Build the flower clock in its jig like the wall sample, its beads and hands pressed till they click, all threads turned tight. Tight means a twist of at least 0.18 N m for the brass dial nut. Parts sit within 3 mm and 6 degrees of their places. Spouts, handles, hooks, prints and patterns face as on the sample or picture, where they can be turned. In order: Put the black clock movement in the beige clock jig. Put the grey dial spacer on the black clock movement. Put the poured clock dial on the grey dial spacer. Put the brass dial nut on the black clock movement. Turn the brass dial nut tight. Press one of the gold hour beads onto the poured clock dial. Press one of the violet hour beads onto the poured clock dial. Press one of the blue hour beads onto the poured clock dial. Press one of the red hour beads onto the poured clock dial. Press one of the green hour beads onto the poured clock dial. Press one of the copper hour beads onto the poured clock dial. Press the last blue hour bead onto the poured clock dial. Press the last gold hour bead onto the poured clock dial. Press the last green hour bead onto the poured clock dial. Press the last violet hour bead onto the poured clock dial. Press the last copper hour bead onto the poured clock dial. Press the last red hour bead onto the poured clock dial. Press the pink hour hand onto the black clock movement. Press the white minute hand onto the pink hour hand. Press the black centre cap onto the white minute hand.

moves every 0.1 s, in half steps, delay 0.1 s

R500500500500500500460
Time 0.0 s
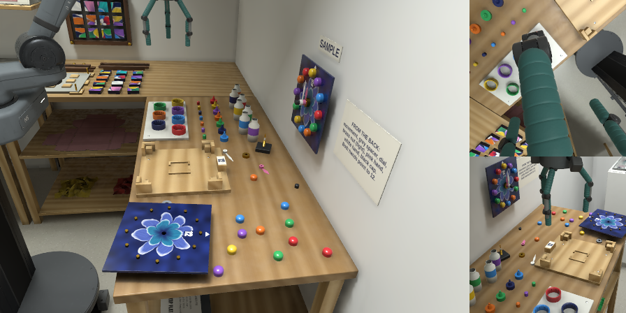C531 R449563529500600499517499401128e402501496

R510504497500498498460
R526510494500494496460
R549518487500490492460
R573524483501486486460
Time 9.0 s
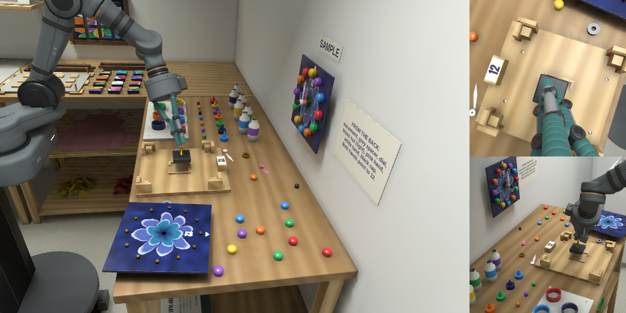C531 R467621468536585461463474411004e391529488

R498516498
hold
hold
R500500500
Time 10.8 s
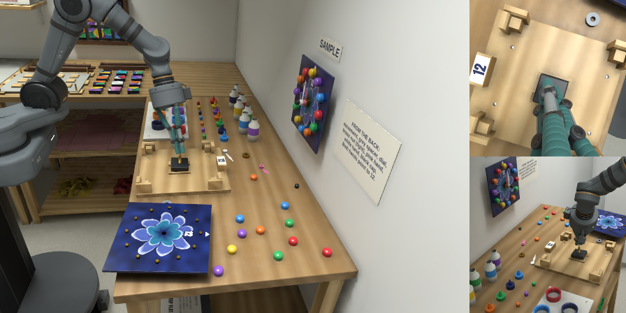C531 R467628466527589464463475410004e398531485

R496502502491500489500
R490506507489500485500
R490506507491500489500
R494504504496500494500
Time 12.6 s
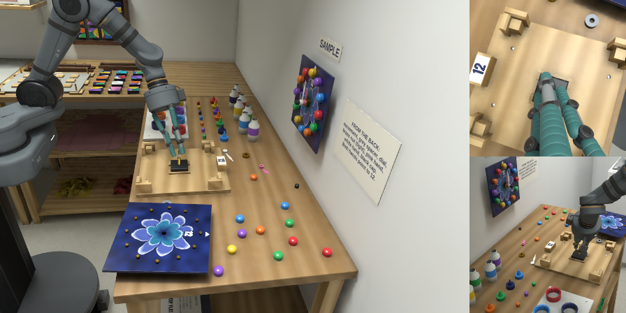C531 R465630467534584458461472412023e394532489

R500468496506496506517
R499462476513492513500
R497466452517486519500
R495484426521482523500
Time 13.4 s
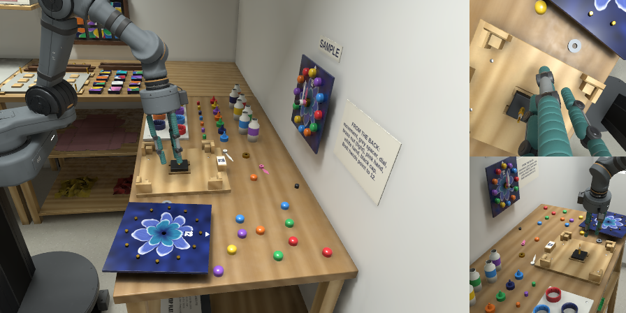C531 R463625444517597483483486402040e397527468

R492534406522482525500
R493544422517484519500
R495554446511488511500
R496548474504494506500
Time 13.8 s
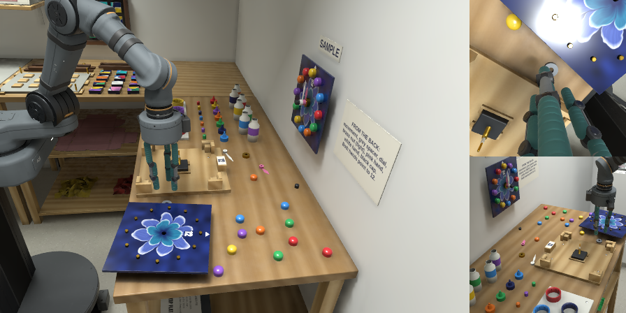C531 R462633426502600499496499400040e411531449

R500534492
R500520498500500500500
R500508500
R500502500
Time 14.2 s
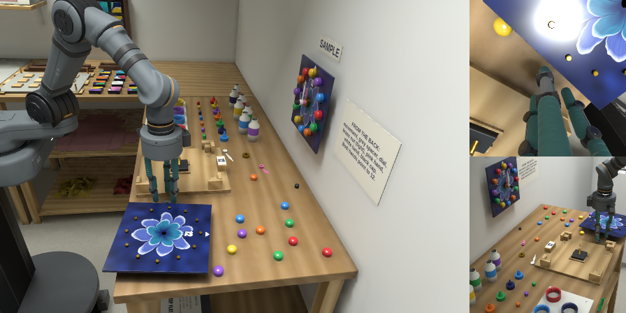C531 R462640424500600500498500400040e416534444

hold
hold
hold
R500514502
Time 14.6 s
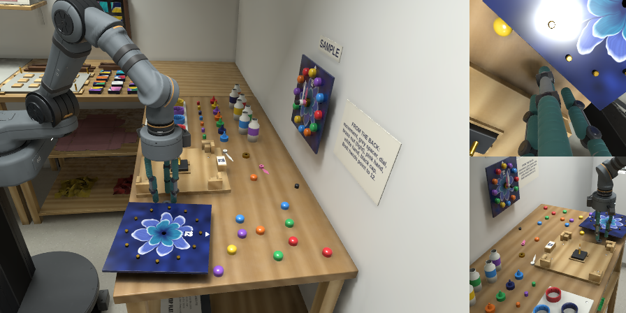C531 R462640424500600500498500400040e416534444

R500528504
R500532504
R500526500
R500516500
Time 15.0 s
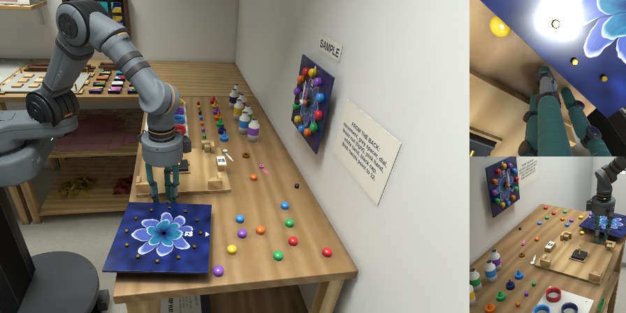C531 R462645425500600500498500400040e418536443

R500506500
hold
hold
R500500500500500500486
hold
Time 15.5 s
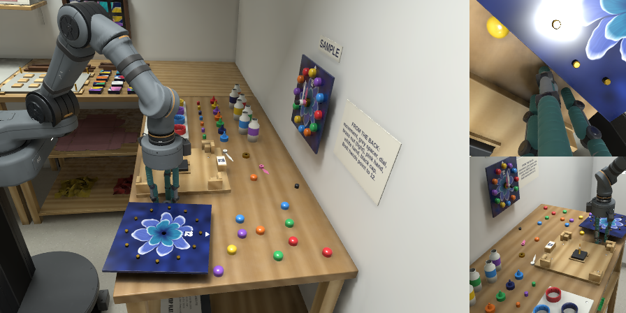C531 R462647425500600500498500400040e419537443

hold
hold
hold
R502502500500500500497
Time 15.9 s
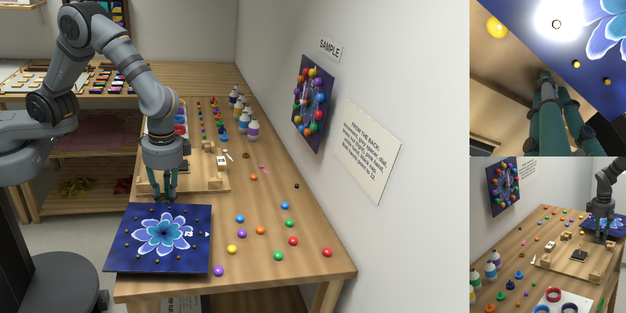C531 R462647425500600500498500400026e419537443

hold
hold
R500500500500500500496
R500500500500500500509
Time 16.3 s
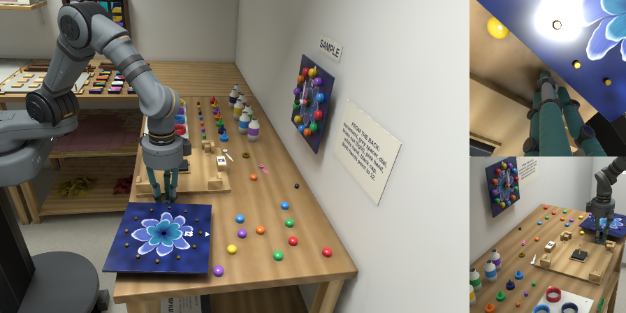C531 R462647425500600500498500400026e419537443

R500500500500500500490
R500500500500500500509
hold
hold
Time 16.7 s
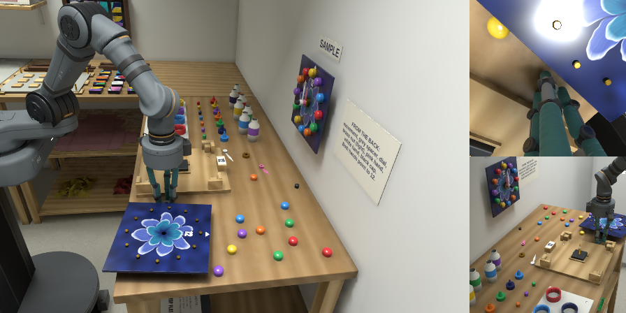C531 R462647425500600500498500400026e419537443

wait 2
R500484500500500500490
R500466500
R498442506
R501428516
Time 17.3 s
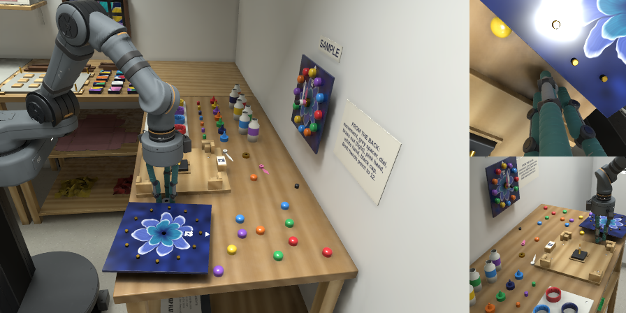C531 R462643425500600500498500400026e418535444

R505434544
R505452574
R508464594
R508470600
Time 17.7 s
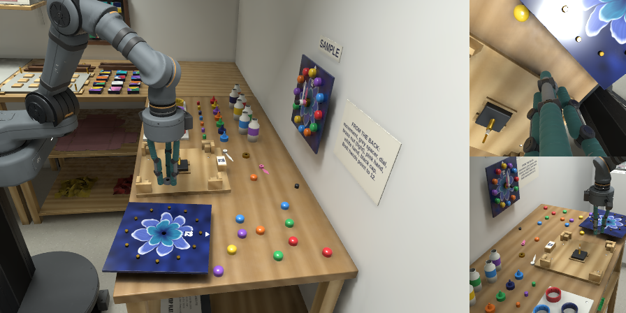C531 R462630433500600500498500400025e412531450

R508476598
R508478596
R506484590e495504550
R505490580
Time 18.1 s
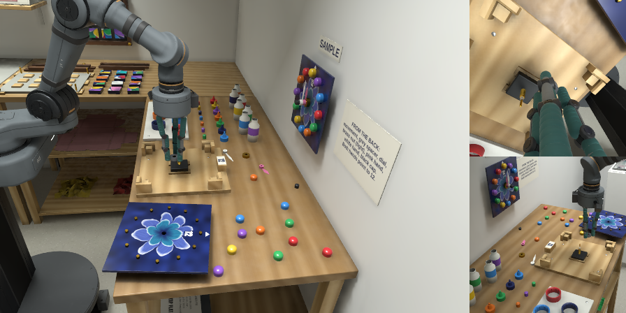C531 R464624454500600499498499400025e409530461

R503500554
R504508528
R502510508
R500506504
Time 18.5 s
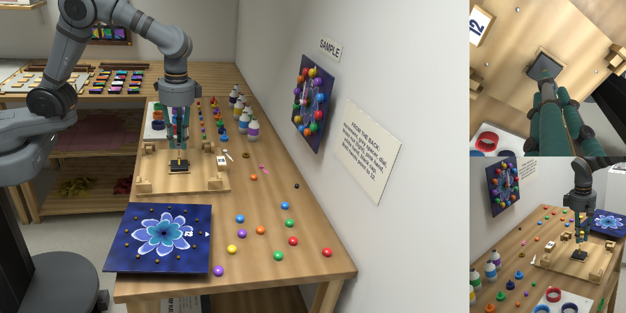C531 R465624466500600499498499400025e409531468

hold
hold
hold
R500516498
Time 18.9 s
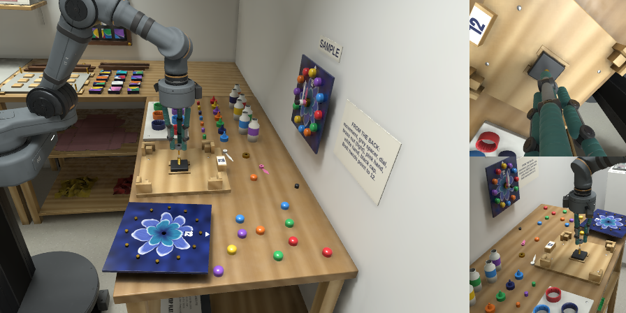C531 R465624467500600500498500400025e409531468

R498530498
R498538500
R500536500
R500528500
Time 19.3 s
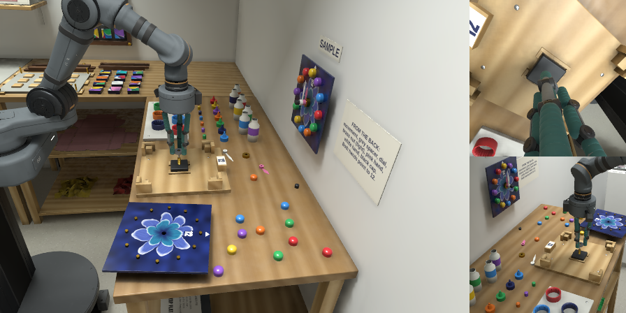C531 R465630467500600500498500400025e411532468

R500516500
hold
R500502498
hold
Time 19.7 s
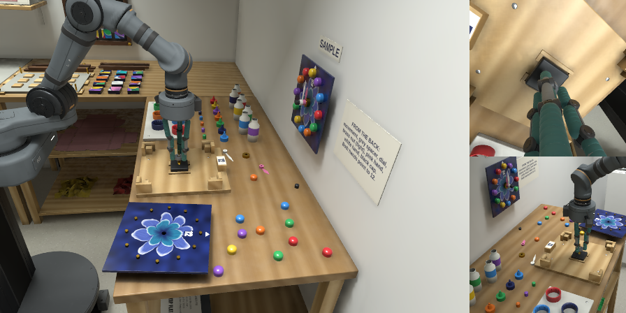C531 R465634467500600500498500400025e412533469

hold
R500514500
R500526500
R500528502
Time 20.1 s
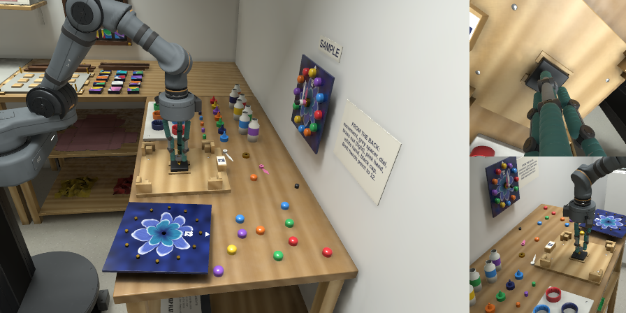C531 R465635467500600500498500400025e413533469

R500518502500500500510
R498510500
hold
hold
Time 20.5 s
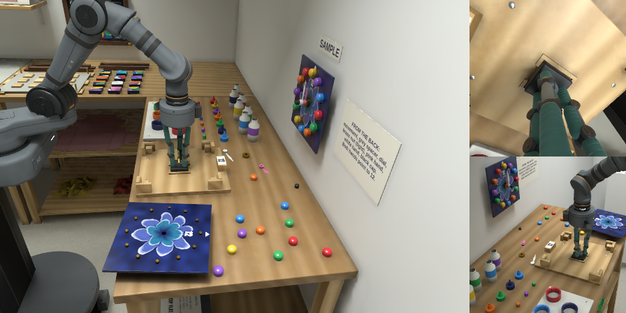C531 R465639467500600500498500400029e415535469

R502500500
hold
hold
hold
R500484500500504498500
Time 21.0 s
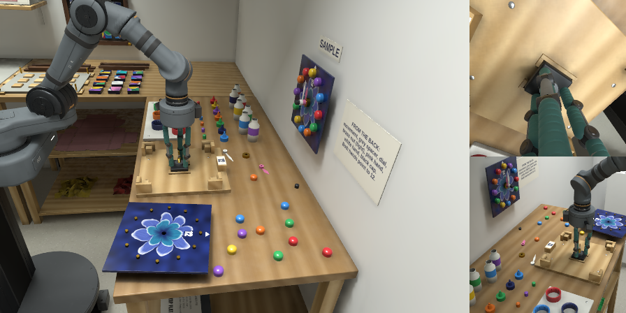C531 R465639467500600500498500400035e415535469

R500468500498510498500
R500448500494520496500
R500438498492528497525
R501442484490534497500
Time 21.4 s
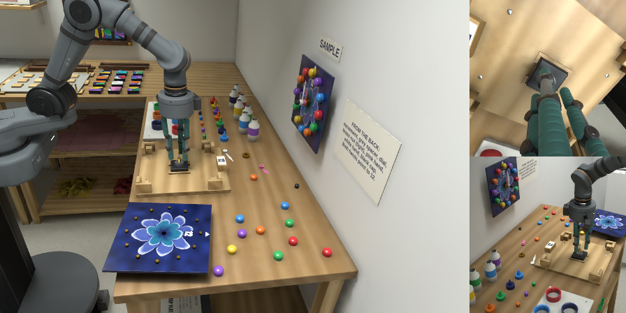C531 R465631467502600497487497401035e411532470

R502454466490536495500
R502474444490536495500
R500494430490536495500
R501506422490536495500
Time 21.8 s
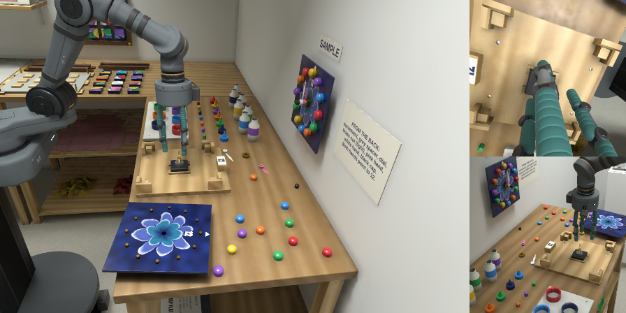C531 R465623458504599489461491408060e406530470

R503510420490536495500
R503514420490536495500
R501516422488536495500
R501516420488536495500
